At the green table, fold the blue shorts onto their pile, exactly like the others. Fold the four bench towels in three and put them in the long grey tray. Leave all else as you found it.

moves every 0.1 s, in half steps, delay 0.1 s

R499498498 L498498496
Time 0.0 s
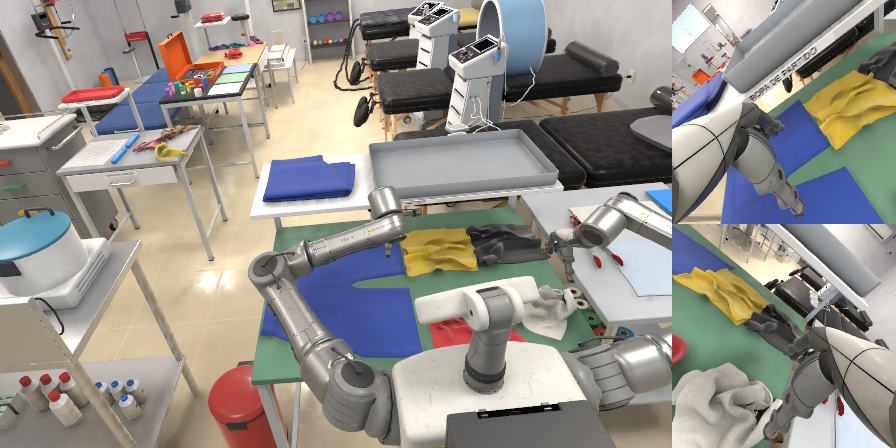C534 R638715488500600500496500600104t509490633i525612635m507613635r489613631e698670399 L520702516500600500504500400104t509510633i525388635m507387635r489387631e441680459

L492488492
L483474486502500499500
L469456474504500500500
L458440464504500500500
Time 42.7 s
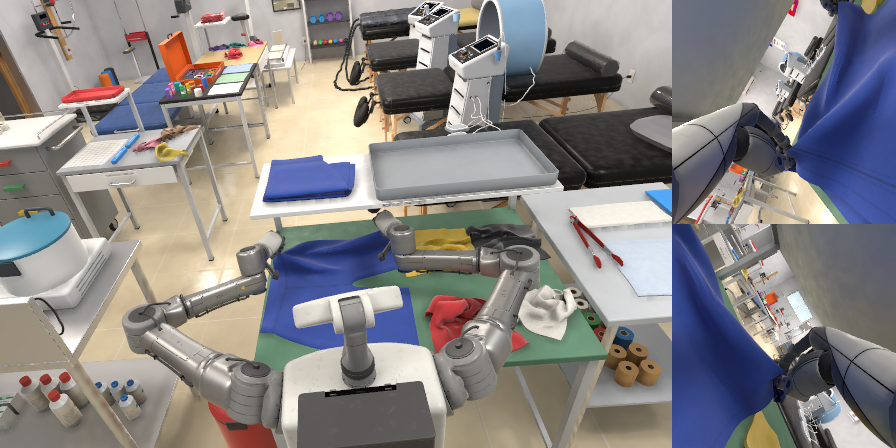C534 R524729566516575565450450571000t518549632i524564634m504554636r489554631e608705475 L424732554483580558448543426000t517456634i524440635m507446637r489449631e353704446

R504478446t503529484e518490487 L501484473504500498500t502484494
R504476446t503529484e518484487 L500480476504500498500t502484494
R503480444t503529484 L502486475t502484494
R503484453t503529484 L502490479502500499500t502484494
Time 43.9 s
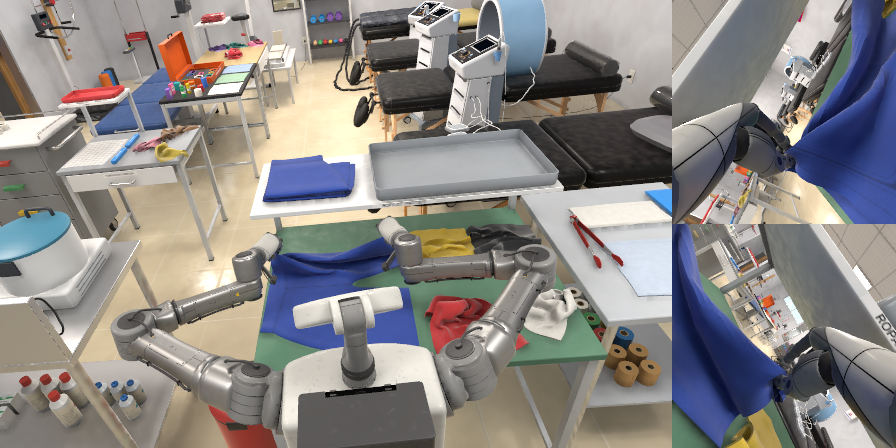C534 R524722548516574565451449570000t518549632i524564634m504554636r489554631e614701470 L424728546485578561449546428000t517456634i524440635m507446637r489449631e350703441

Rt503529484 Lt502484494 B471500500
Rt503529484 L500492489502500499500t502484494 B457500500
Rt503529484 Lt502484494 B448500500
Rt503529484 Lt502484494 B444500501
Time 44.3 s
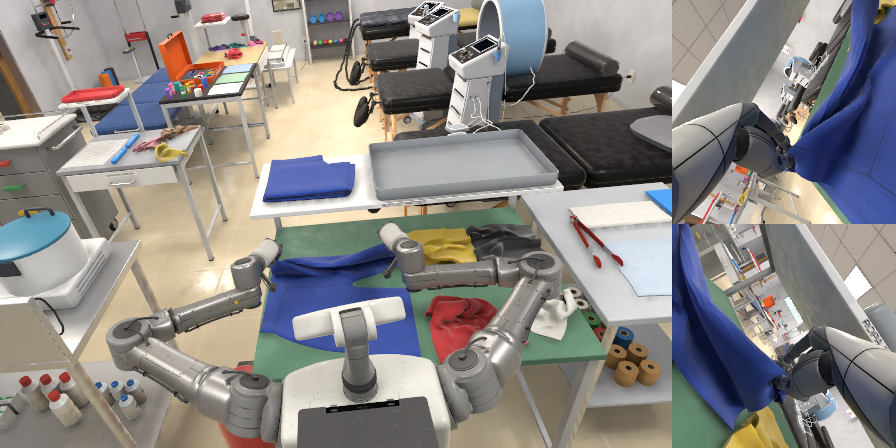C534 R525722534516574565451449570000t518549632i524564634m504554636r489554631e615701453 L425728532485578561449547428000t517456634i524440635m507446637r489449631e350703424

Rt503529484 Lt502484494 B447500501
Rt503529484 Lt502484494 B456500500
Rt503529484 L502500504t502484494 B469500500
Rt503529484 Lt502484494 B484500500
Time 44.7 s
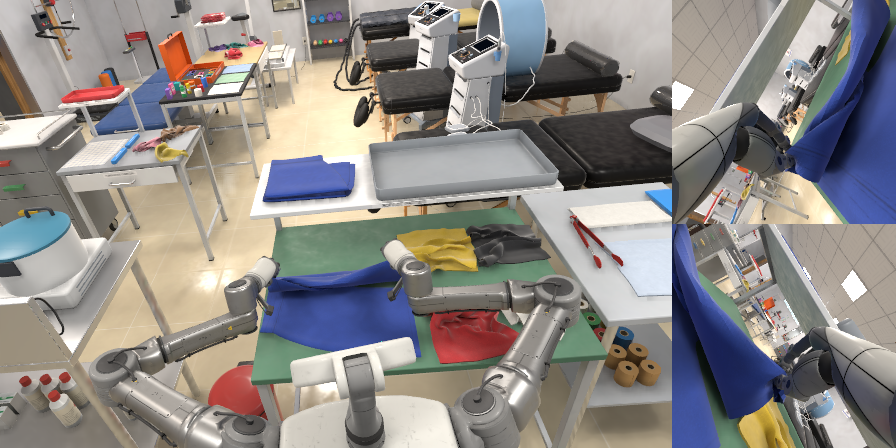C534 R526722513516574565451449570000t518549632i524564634m504554636r489554631e615702435 L425727511485578561449547428000t517456634i524440635m507446637r489449631e351703405

Rt503529484 Lt502484494
Rt503529484 Lt502484494
Rt503529484 Lt502484494
Rt503529484 Lt502484494
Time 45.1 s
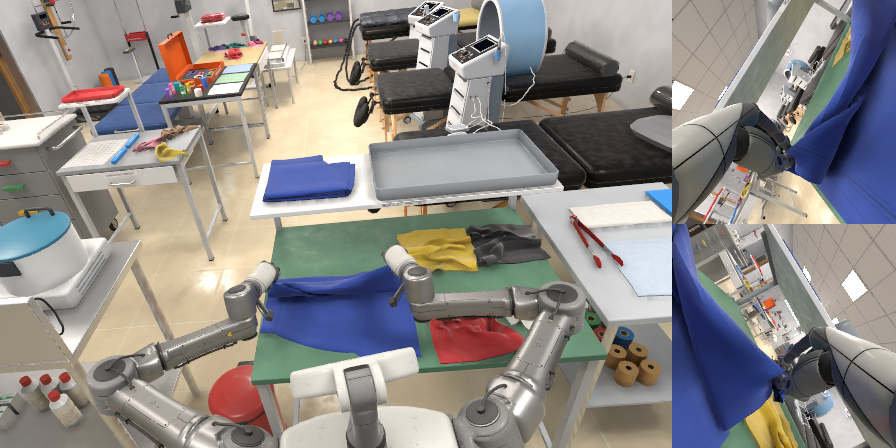C534 R526723512516574565451449570000t518549632i524564634m504554636r489554631e615702434 L425728510485578561449547428000t517456634i524440635m507446637r489449631e351703404

Rt503529484 Lt502484494
Rt503529484 Lt502484494
Rt503529484 Lt502484494
Rt503529484 Lt502484494
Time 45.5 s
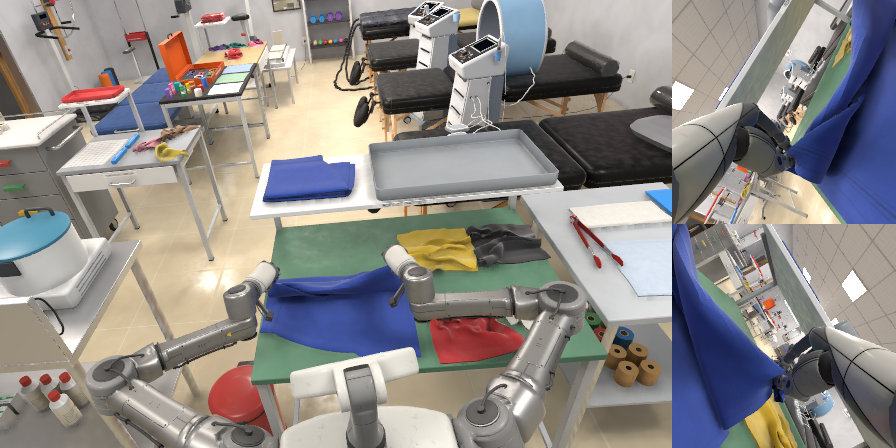C534 R526722511516574565451449570000t518549632i524564634m504554636r489554631e615701434 L425728509485578561449547428000t517456634i524440635m507446637r489449631e351703404

Rt503529484 Lt502484494
Rt503529484 Lt502484494
Rt503529484 Lt502484494
Rt503529484 L501498502t502484494 B498500500
Rt503529484 L501498506t502484494 B496500500
Rt503529484 L500496511t502484494 B494500500
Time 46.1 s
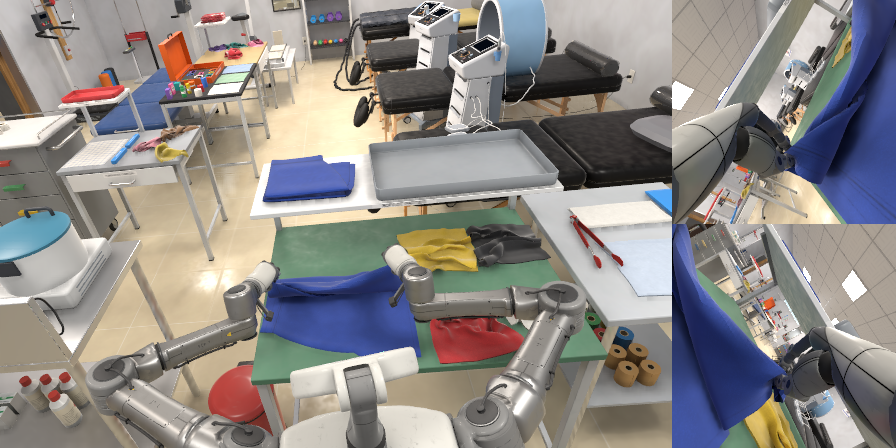C534 R526723511516574565451449570000t518549632i524564634m504554636r489554631e615701433 L425728510485578561449547428000t517456634i524440635m507446637r489449631e351703404

Rt503529484 L500496515t502484494 B492500500
Rt503529484 L499498518t502484494 B489500500
Rt503529484 L500498520t502484494 B487500500
Rt503529484 L499498522t502484494 B486500500
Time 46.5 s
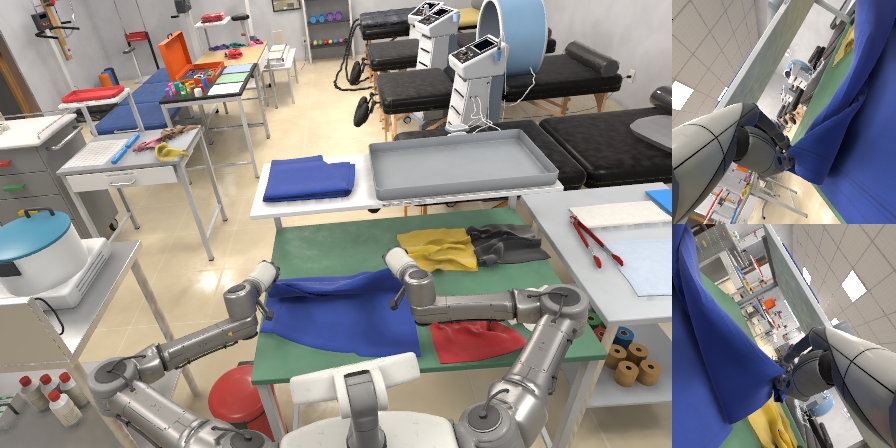C534 R526723507516574565451449570000t518549632i524564634m504554636r489554631e615701429 L425728510485578561449547428000t517456634i524440635m507446637r489449631e353704402

Rt503529484 L499498527t502484494 B486500500
Rt503529484 L500498529t502484494 B485500500
Rt503529484 L500496530t502484494 B484500501
Rt503529484 L500496529t502484494 B484500501
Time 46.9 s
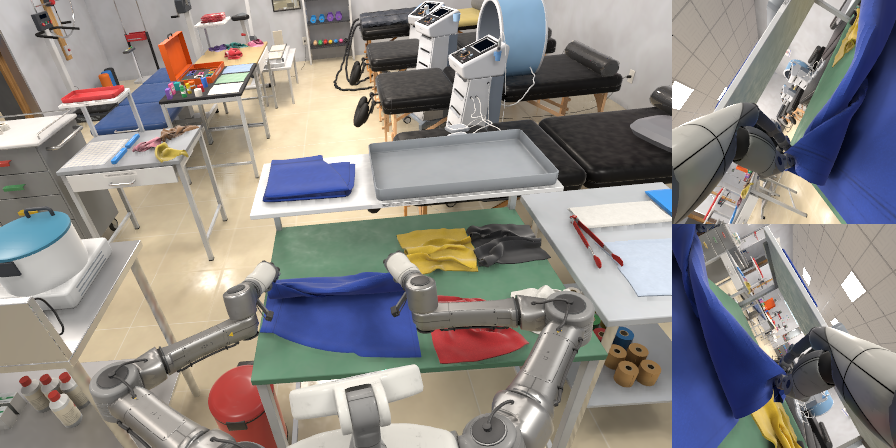C534 R526723501516574565451449570000t518549632i524564634m504554636r489554631e616701423 L425728510485578561449547428000t517456634i524440635m507446637r489449631e356705399

Rt503529484 L499498527t502484494 B484500500
Rt503529484 L499498527t502484494 B485500500
Rt503529484 L501498526t502484494 B486500500
Rt503529484 L500498524t502484494 B487500500
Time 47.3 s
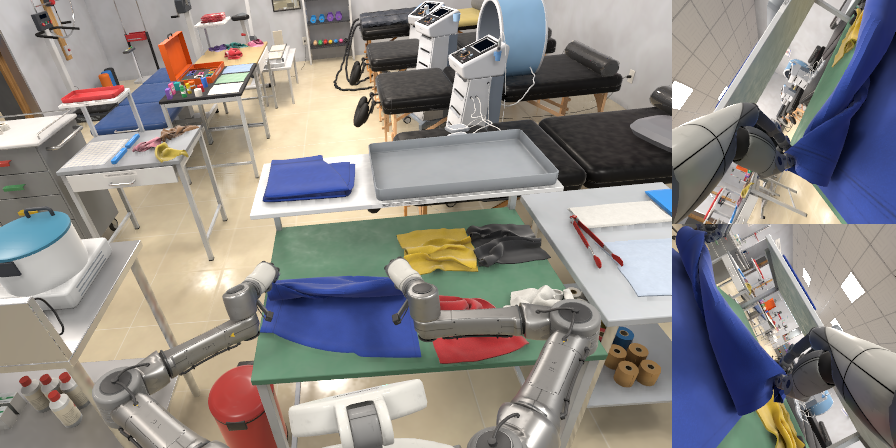C534 R526722494516574565451449570000t518549632i524564634m504554636r489554631e616701416 L425728509485578561449547428000t517456634i524440635m507446637r489449631e358705396

Rt503529484 L500498520t502484494 B488500500
Rt503529484 L498496516t502484494 B490500500
Rt503528484 L499498512t502484494 B493500500
Rt503528484 L499498507t502484494 B495500500
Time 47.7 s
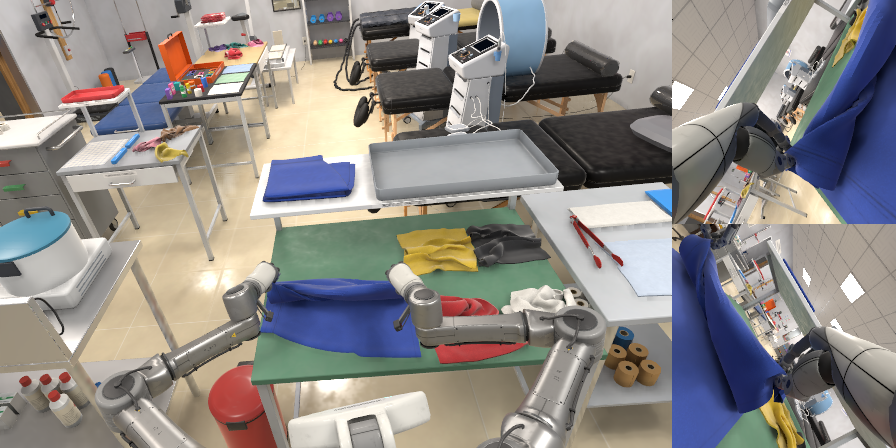C534 R526722489516574565451449570000t518549632i524564634m504554636r489554631e616701412 L425728509485578561449547428000t517456634i524440635m507446637r489449631e360706394

Rt503528484 L502498504t502484494
Rt503528484 Lt502484494
Rt503528484 Lt502484494
Rt503528484 L499498498t502484494
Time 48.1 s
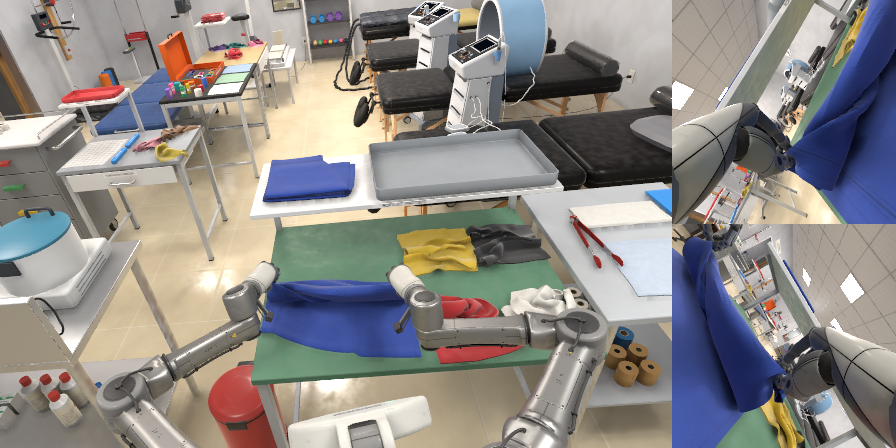C534 R526722489516574565451449570000t519549632i524564634m504554636r489554631e616701411 L425728509485578561449547428000t517456634i524440635m507446637r489449631e361706394

Rt503528484 Lt502484494
Rt503528484 Lt502484494
Rt503528484 Lt502484494
Rt503528484 Lt502484494
Rt503528484 Lt502484494
Rt503528484 Lt502484494
Rt503528484 Lt502484494
Rt503528484 L501498497t502484494
R501502493t503528484 L501500493t502484494
R500508485497500499500t503528484 L502504486t502484494
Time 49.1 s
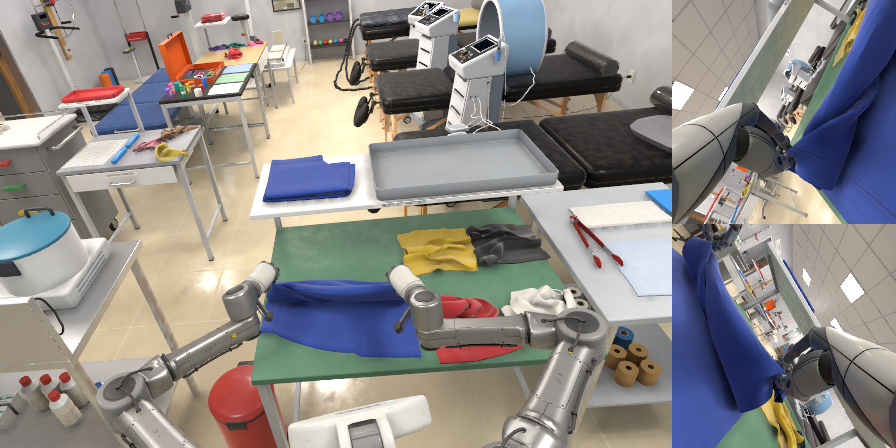C534 R526722489516574565451449570000t519549632i524564634m504554636r489554631e616702411 L425728509485578561449547428000t517456634i524440635m507446637r489449631e361706394

R501516478497500497500t503528484 L501508478498500501500t502484494
R500520471494500496500t503528484 L500512471496500502500t502484494
R501524469493502494500t503528484 L501514469t502484494
R501524469493502494500t503528484 L503516468498500501500t502484494
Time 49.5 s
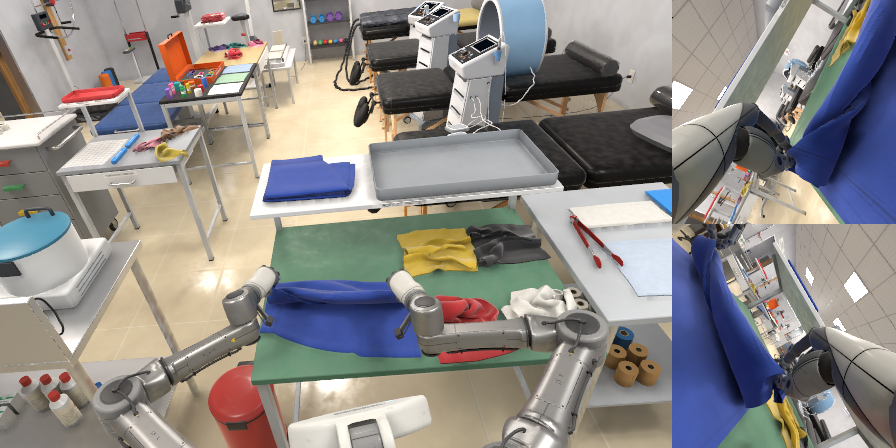C534 R526727484517576563450452572000t519549632i524564634m504554636r489554631e617703411 L425730504484579560449545427000t517456634i524440635m507446637r489449631e358707391

R500526470494500496500t503528484 L501518469496500502500t502484494
R500526471494500496500t503528484 L501518469495500502500t502484494
R500526471494500496500t503528484 L502520471495500504500t502484494
R500528471494500496500t503528484 L502524471495500504500t502484494
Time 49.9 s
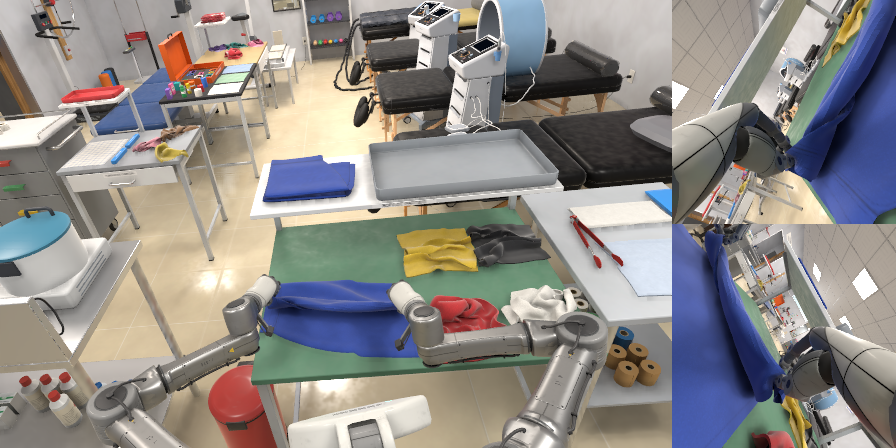C534 R527732478520578559448457574000t519549632i524564634m504554636r489554631e617705411 L425735498483580558448543426000t517456634i524440635m507446637r489449631e356708388

R499530474494500496500t503528484e497508503 L501526473495500502500t502484494
R500528476494500496500t503528484e495506504 L501524473495500502500t502484494
R499522478t503528484e495508504 L499520478495500504500t502484494
R499516483497500499500t503528484 L501514482t502484494
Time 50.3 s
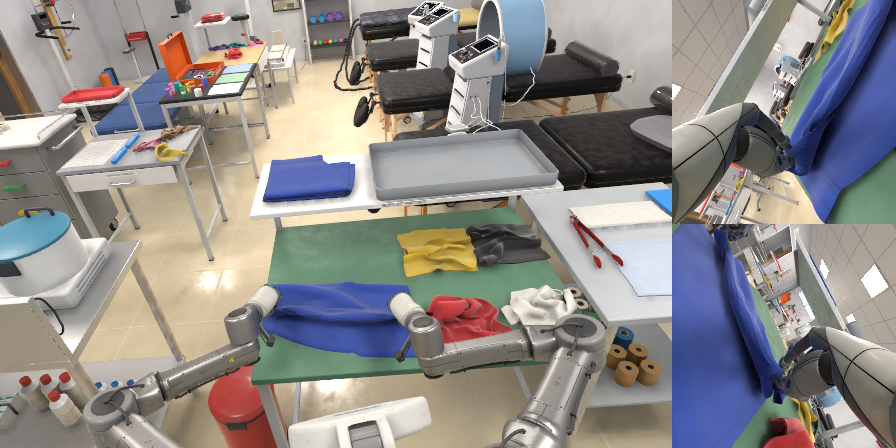C534 R526739473522580556447461576000t519550632i524564634m504554636r489554631e617706411 L425740492481581555447539425000t517456634i524440635m507446637r489449631e355709386

R500510491497500499500t503528484 L500510489498500501500t502484494
Rt503528484 Lt502484494
R501498497t503528484 Lt502484494
Rt503528484 Lt502484494
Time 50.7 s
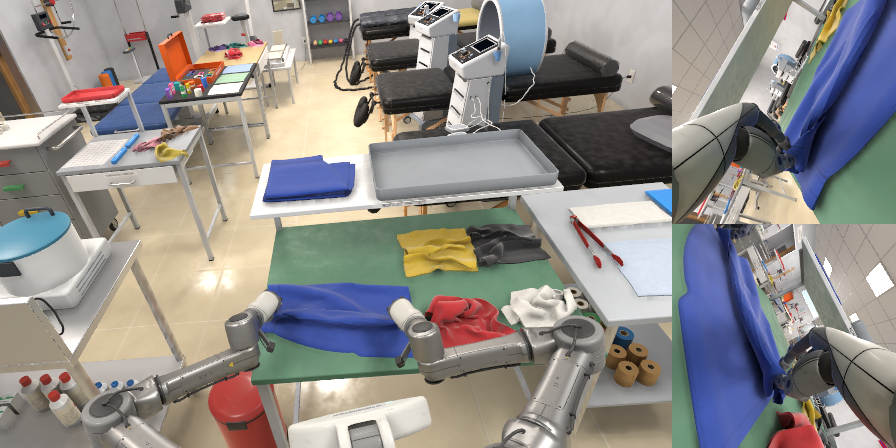C534 R526741471523580555447463576000t519550632i524564634m504554636r489554631e616707411 L425742491481582554447538424000t517456634i524440635m507446637r489449631e355709386

Rt503528484 Lt502484494
Rt503528484 Lt502484494
Rt503528484 Lt502484494
Rt503528484 Lt502484494
R502502495t503528484 L501500497t502484494
R500506491t503528484 L502504495t502484494
R501510488t503528484 L501508493t502484494
R502514484t503528484 L501510493t502484494
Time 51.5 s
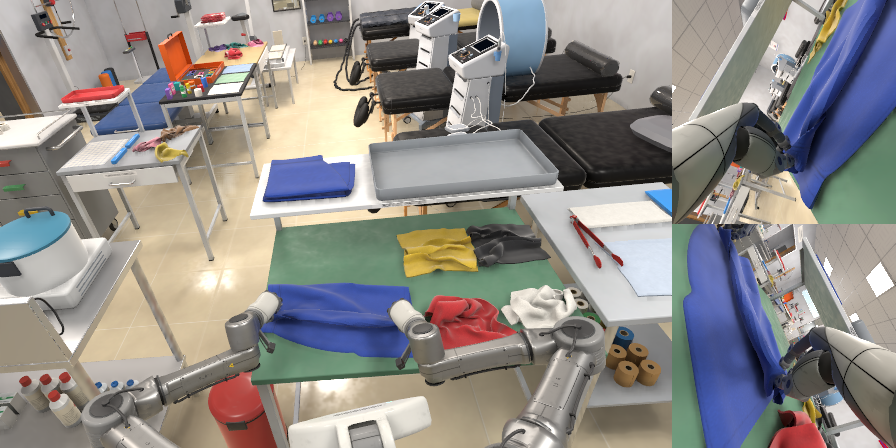C534 R526742470523580555447463576000t519550632i524564634m504554636r489554631e617708411 L425743490481582554447538424000t517456634i524440635m507446637r489449631e355710385

R503516481t503528484 L501510493t502484494
R503516483t503528484 L501510493t502484494
R502512486t503528484 L501510493t502484494
R501510488t503528484 L501508493t502484494
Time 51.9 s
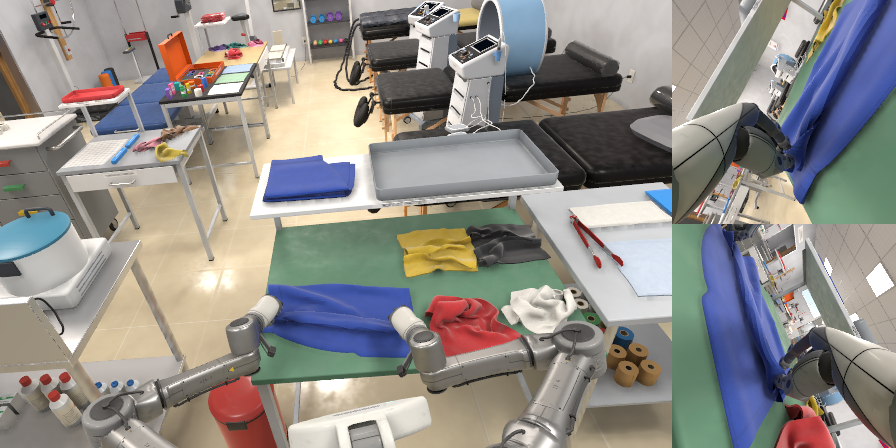C534 R527746467523580555447463576000t519550632i524565634m504554636r489554631e617711410 L425746489481582554447538424000t517456634i524440635m507446637r489449631e354712385

R501504493t503528485 Lt502484494e500498500
Rt503528485 Lt502484494
Rt503528484 Lt502484494
Rt503528484 Lt502484494
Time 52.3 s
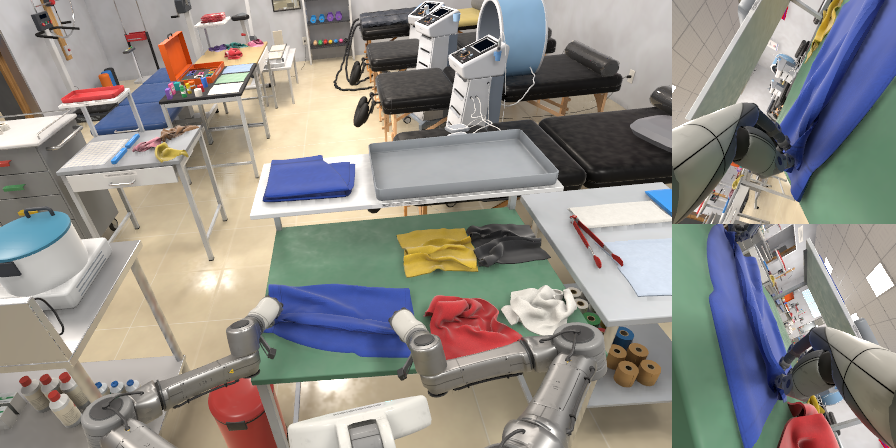C534 R527747466523580555447463576000t519550632i524565634m504554636r489554631e617712410 L425747489481582554447538424000t517456634i524440635m507446637r489449631e354711384

Rt503528484 Lt502484494
Rt502523487i498488495m502489493r500503500 Lt501487495i499506498m499505497r500497500
Rt499502497i499500499m502504498r500514501 Lt499503499i500494500m500491499r499488501
Rt495477502i500514501m502522499r500525501 Lt496520500i500482500m500477499r500476502
Rt494467503i501518501m500526500r500526500 Lt496526500i500478500m500475499r500476500
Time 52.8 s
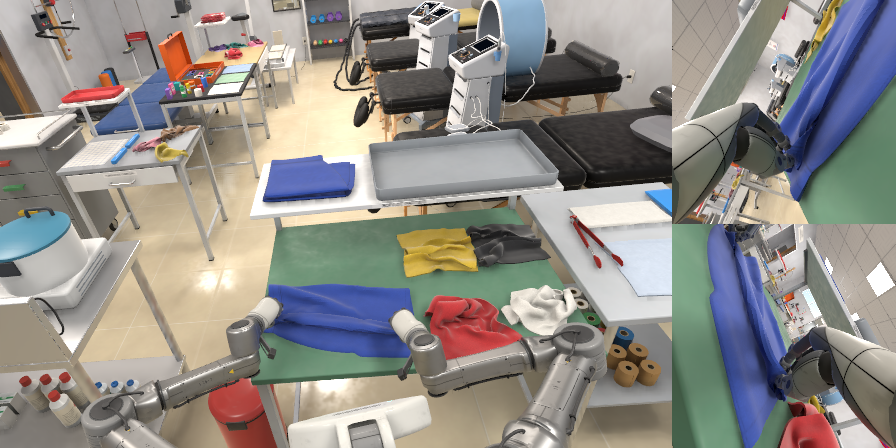C534 R527747466523580555447463576000t519550630i524567634m506558636r489564632e617712410 L425747489481582554447538424002t517457633i524437635m507440636r488440632e354711384

Rt494467502i501516501m500520499r500515499 Lt496521500i500483500
Rt498486500i501507500m500511499r500506499 Lm500491499r500490498
Ri500501500m500504500 Lm500496500
Rt500501500 Lr500496500
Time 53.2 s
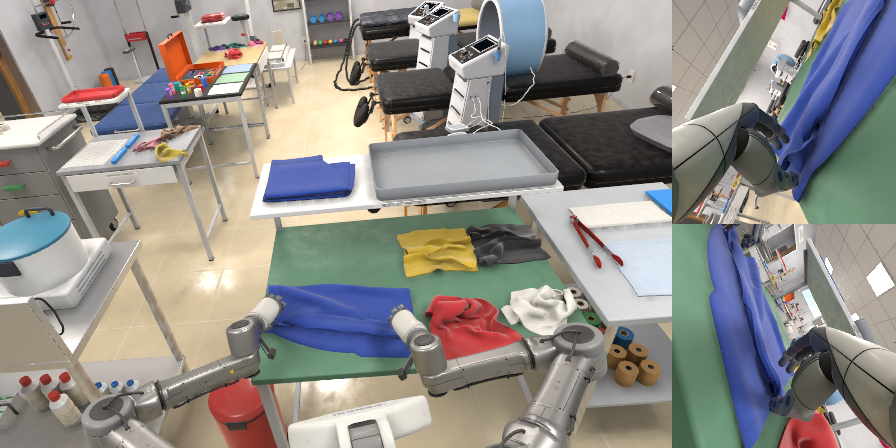C534 R527747466523580555447463576051t513516634i525584635m507583635r489584632e617712410 L425747489481582554447538424048t513481634i524416635m506417635r489418631e354711384

hold
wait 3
R499494498498500501500 L502492499497500499500
R499488498495502502500 L502488499493500499500
R500480500492502501500 L499480498491498500500
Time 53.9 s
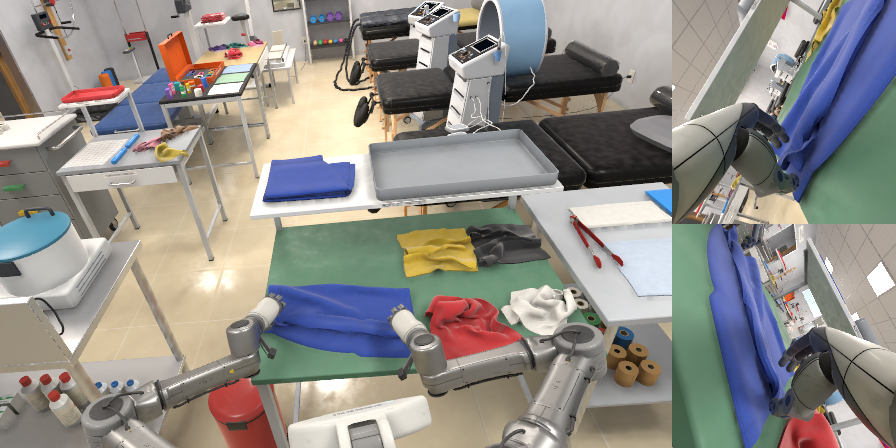C534 R527746466522581554447463577050t513517634i525584635m507584636r489584631e617711410 L426746489481583553447537424050t513482634i524416635m506416635r489416631e354710385

R500476500489504500500 L499476498488496499500
R499474498487504501500 L502472499488496497500
R498472496488502503500 L502472499488498499500
R499478498490502502500 L501476497491498500500
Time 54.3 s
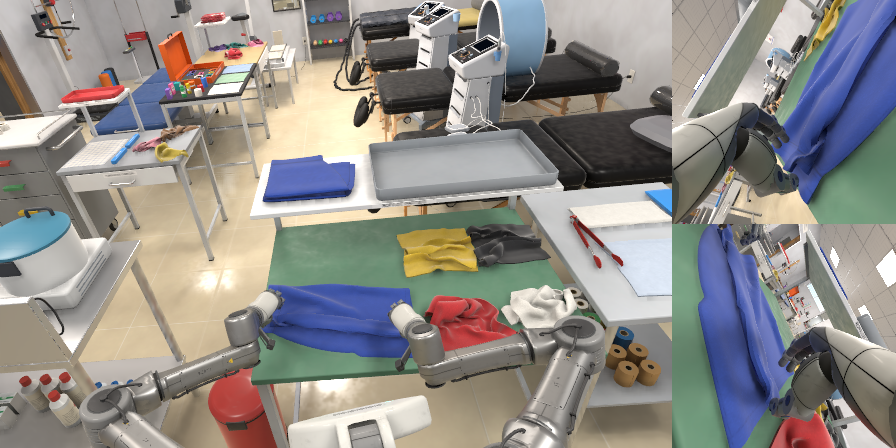C534 R527742466523585547450469581050t513517634i525584635m507584636r489584631e616705411 L425742488481587546449531420050t513482634i524416635m506416635r489416631e355703387

R499484498493502503500 L501482497493498499500
R499490498
hold
R501498497
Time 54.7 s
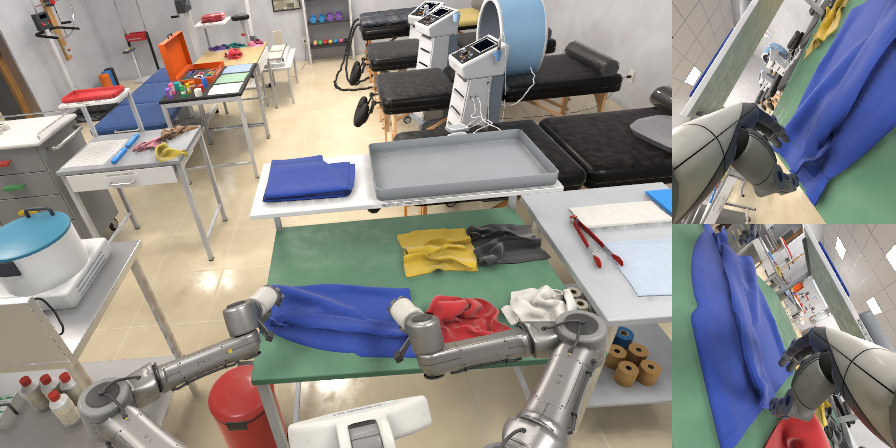C534 R526739466522588543451472583050t513517634i525584635m507584636r489584631e616703411 L426739488481589542450528418050t513482634i524416635m506416635r489416631e356701387

hold
Rt500498501i500502501m500502500r500502500 L503496497498500501500t500502500i500498500m500498500r500498500
R496496500495504502500t499495500i500506500m500506499r500506500 L509492496495498498500t499505500i500495500m500495500r500495500
R490492502488510503500t499492500i500509500m500509500r500509500e480486518 L518488496490494498500t499508500i500492500m500492500r500492500
R482488504485516505500t498490500i500510500m500510500r500510500e468478527 L527484497483492497500t498510500i500490500m500490500r500490500
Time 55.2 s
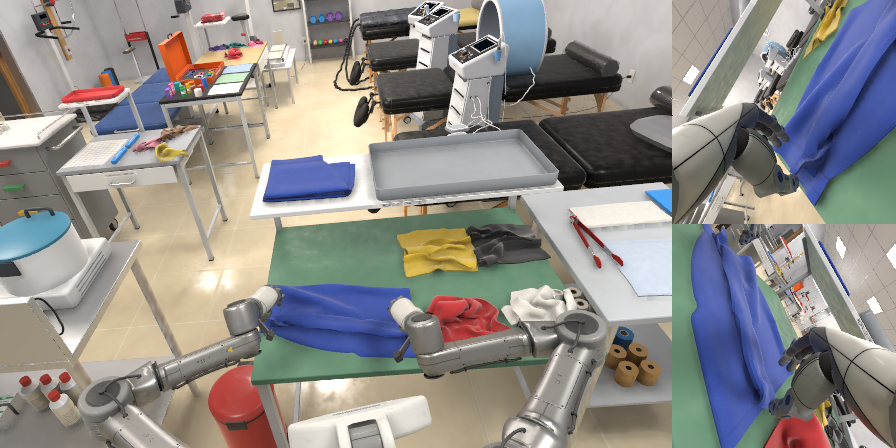C534 R526739466522589540453474584058t513514634i525588635m507588635r489589632e614701413 L427738488482590539451526417057t513486634i524412635m507413635r489412631e357699389

R480488504480520509500t498489500i500510500m500510500r500510500 L536480497479490496500t498511500i500489500m500489500r500489500
R479490507478520510500t498489500i500510500m500510500r500510500 L538482496478488495500t498511500i500489500m500489500r500489500
R479490507478520510500t498490500i500510500m500511500r500511500 L540484495478488495500t498510500i500490500m500489500r500490500
R481490506477520508500t498490500i500507501m500511500r500510500 L536486497476488495500t498510500i500490500m500490500r500490500
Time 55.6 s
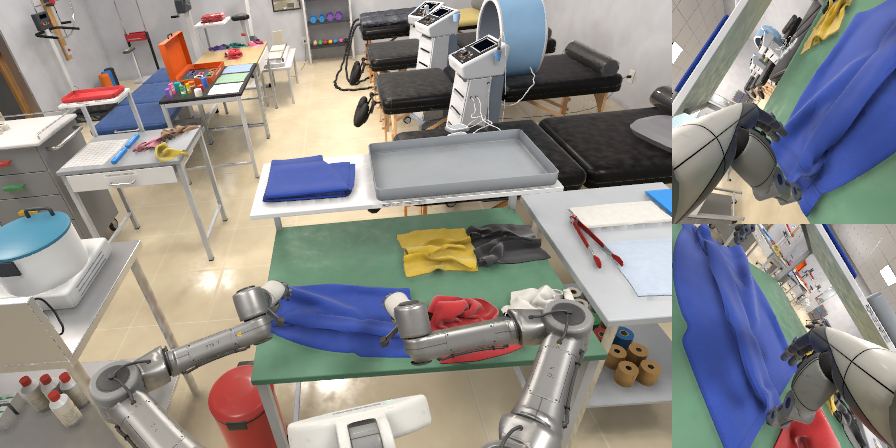C534 R521737467521595523467485593086t510500634i525602636m507601635r489602632e607698418 L434736487482596523459514410085t510500634i525398635m507398636r489398632e364694397

R482492508477522508500t499492499i500505500m500509500r500509500 L534488498476488495500t499509499i500492500m500491500r500491500
R484494509478522510500i500505499 L534490498478488495500i500495500
R487494510478520510500i500504499 L533494501478488495500e539478533
R490496511478520510500 L531494501479488496500e541482534
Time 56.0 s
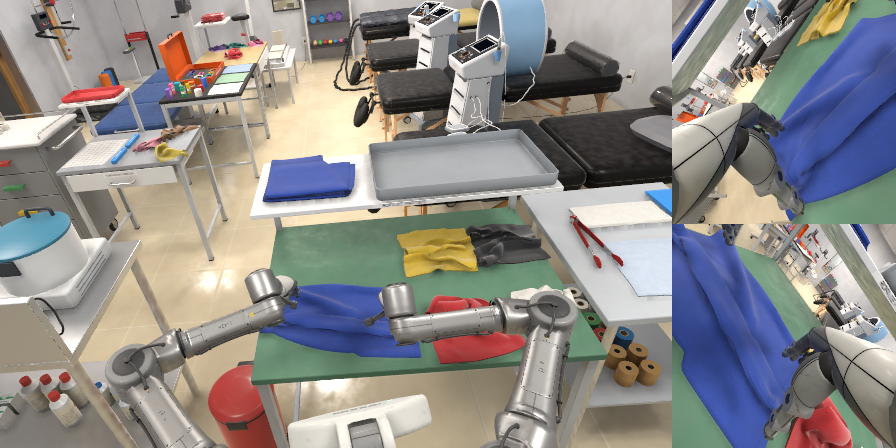C534 R517736468516599503483500598103t509491633i525608636m507612635r488613632e601696422 L441734486485599505467500406104t509510633i525388635m507388636r488387632e372690404

R490498511478520510500 L529496502479490496500e541492534
R492504512481522511500 L532504503480490494500e541500534
R492512512483522512500 L530514504482488493500e537504529
R495524513486522513500 L526528504483486492500
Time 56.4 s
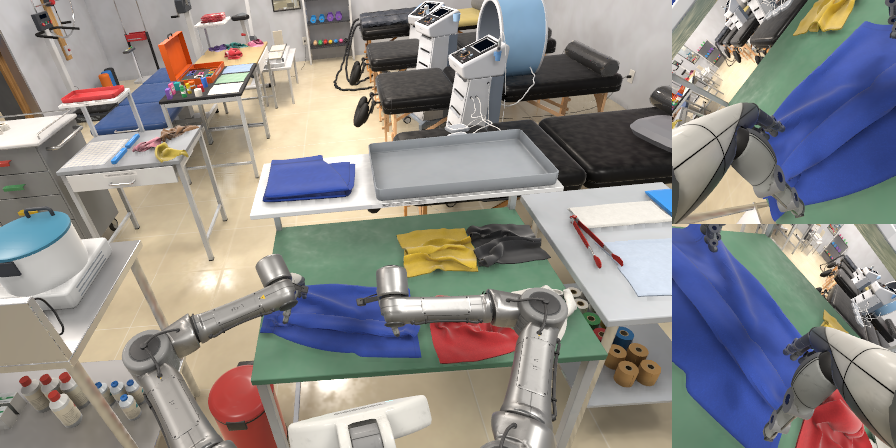C534 R515737470508599486498515599104t509490633i525612635m507612635r488613632e596697424 L448735486489599488475485404104t509510633i525389635m507388636r488387632e379689411

R497530512490520511500 L521538504485488491500
R499528507492514508500e499516503 L514536502490492493500
R500522500497508503500 L505526498497496497500
R500514496 L500518491
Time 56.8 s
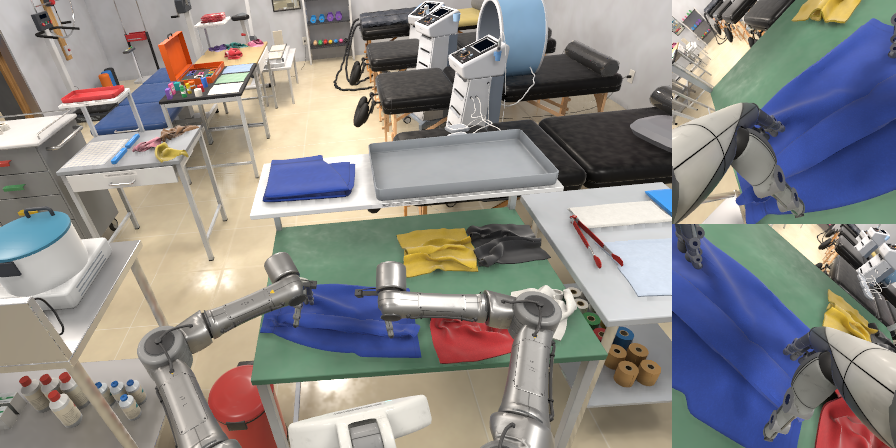C534 R514743472498597477509523597104t509490633i525612635m507612635r488613632e596700425 L452742487495597478481477405104t509510633i525389635m507388636r488387632e382691413

R501514493 L500516489
R501506493 L499510494
R501502493 L501506493
R500500496
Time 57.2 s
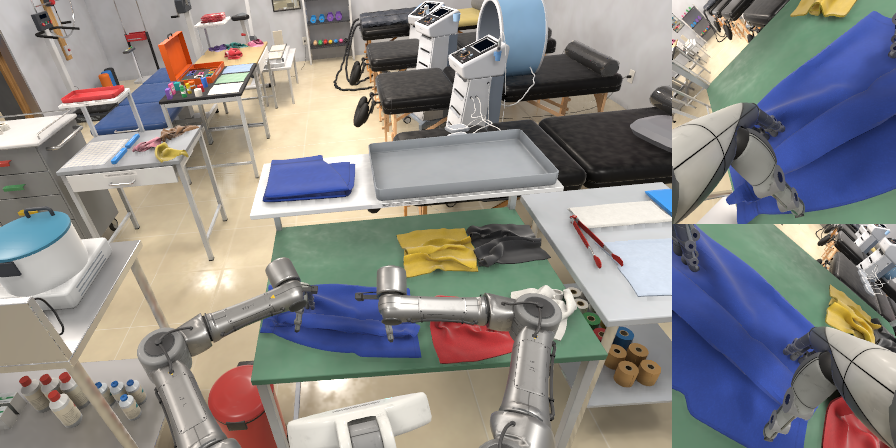C534 R514746471498597478509522597104t509490633i525612635m507612635r488613632e596701425 L452746486495597478481477404104t509510633i525389635m507388636r488387632e381693413

hold
L499498498
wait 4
R499496498
hold
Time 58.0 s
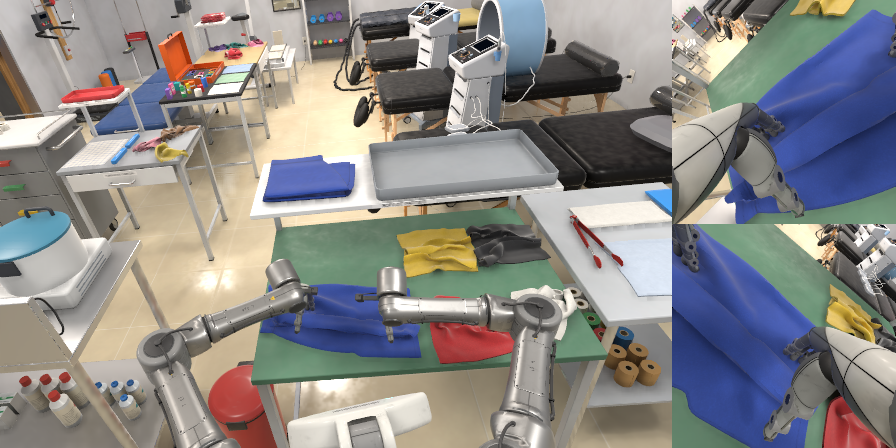C534 R514746471498597478509522597104t509490633i525612635m507612635r488613632e596701425 L452746485495597478481477404104t509510633i525389635m507388636r488387632e381693413

hold
R501498497
hold
R500498496 L500498496
R500498491 L500498491
R500498485 L498498486
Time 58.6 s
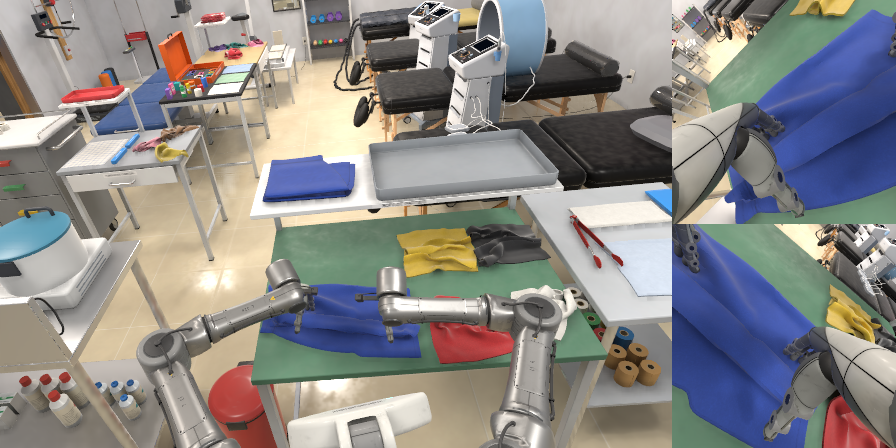C534 R514746470498597478509522597104t509490633i525612635m507612635r488613632e596701425 L452746484495597478481477404104t509510633i525389635m507388636r488387632e381693412

R499498478 L497498479
R498498475 L496498476
R498498475 L496498476
R499500474 L498498475
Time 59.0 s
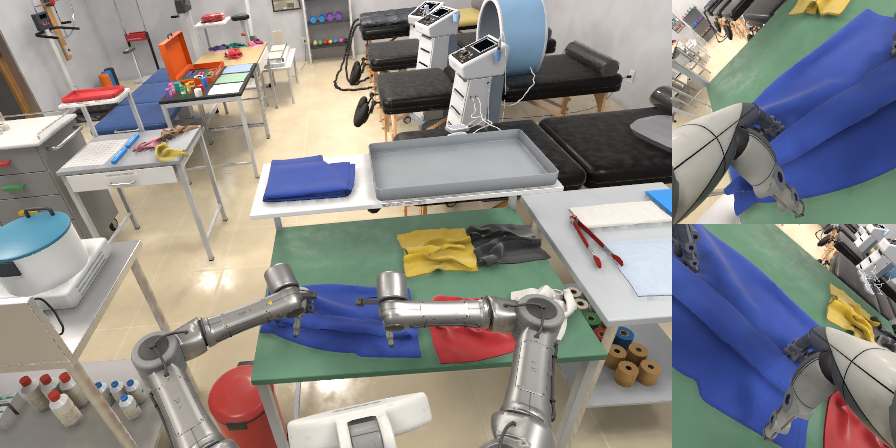C534 R513746466498598478509522597104t509490633i525612635m507612635r488613632e597701424 L451746480495597478481478404104t509510633i525389635m507388636r488387632e378693410

R499500474 L498498475
R499498474 L496498476
R498498475 L496498476
R498500477 L498498475
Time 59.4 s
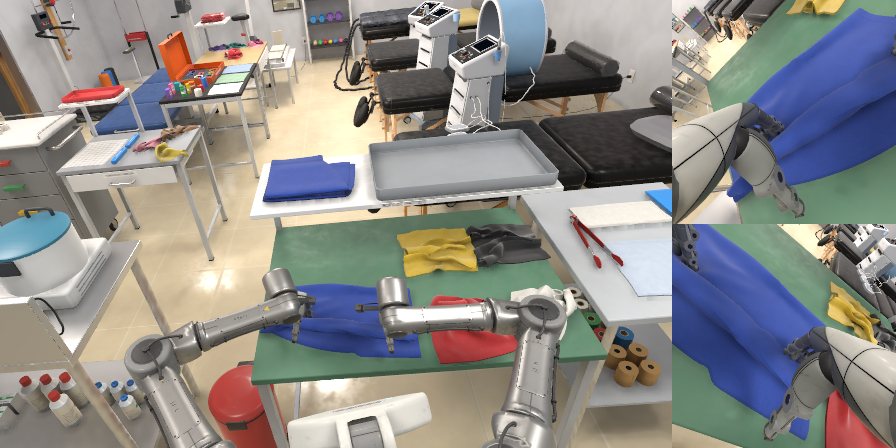C534 R513746461498598478509522597104t509490633i525613635m507612635r488613632e598701424 L450746475495597478481478404104t509510633i525389635m507388636r488387632e375693408

R500500476 L498498475
R501498478 L497498479
R498498481 L499498483
R499498487 L500498489
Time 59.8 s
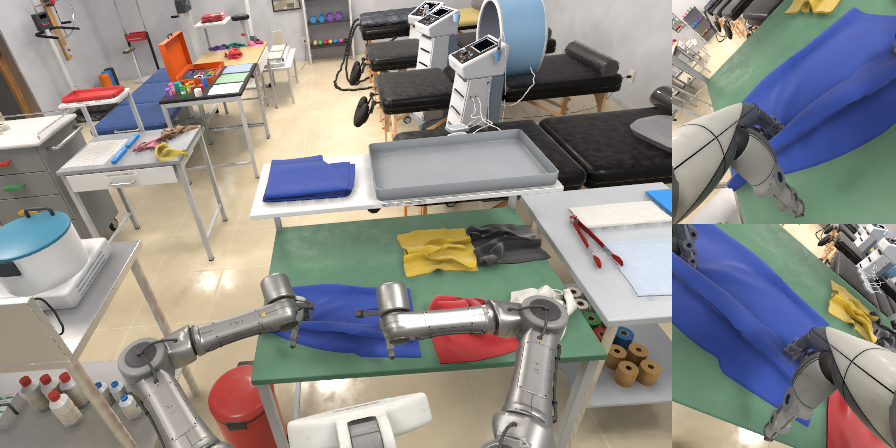C534 R513746456498598478509522597104t509490633i525613635m507612635r488613632e599702423 L450746471495597478481478404104t509510633i525389635m507387636r488387632e373693406

L499498494
hold
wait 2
R499498494 L500498496
R501500487 L500498491
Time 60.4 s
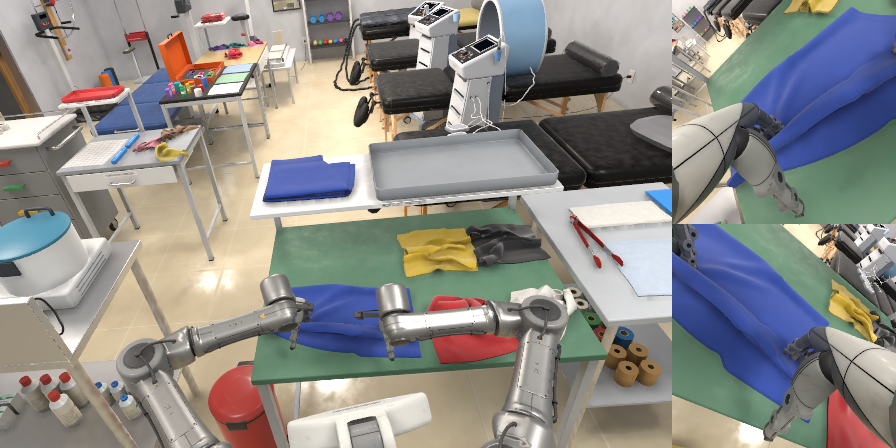C534 R513746456498598478509522597104t509490633i525613635m507612635r488613632e599701423 L449746470495597478481477404104t509510633i525389635m507387636r488387632e373693406

R499500478 L500498485
R499498474 L499496478
R499498472 L498496477
R499498472 L497496479
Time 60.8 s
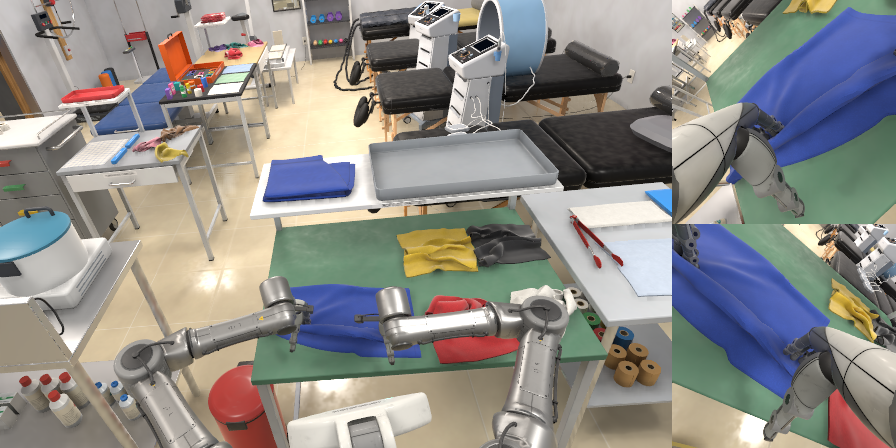C534 R512746451498598478509522597104t509490633i525613635m507613635r488613632e599702423 L449745467496597478481478404104t509510633i525389635m507387636r488387632e371692404

R499498474 L499496478
R499498474 L498494477
R499496472 L498494477
R499494472 L498492477
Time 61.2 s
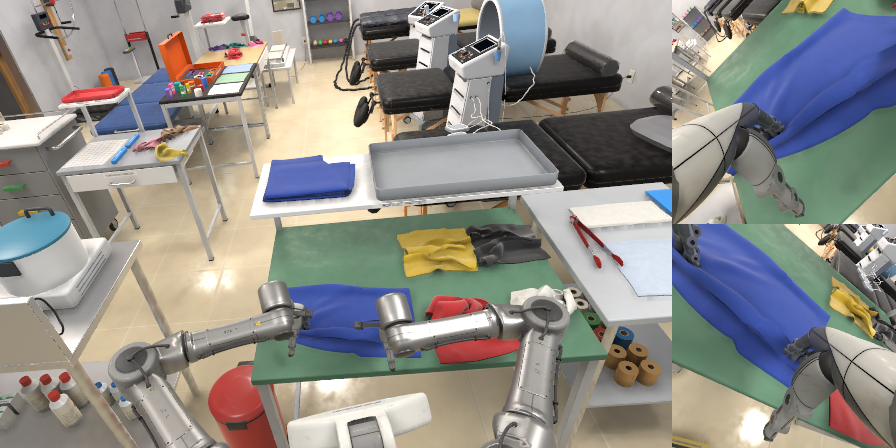C534 R512746446498598478509522597104t509490633i525613635m507613635r488613632e600701423 L449745463496597478481478404104t509510633i525389635m507387636r488387632e369692402

R499492474 L498490477
R500492476e499480498 L498488477
R499492478e501470497 L500490480
R499492483e499478498 L500492485
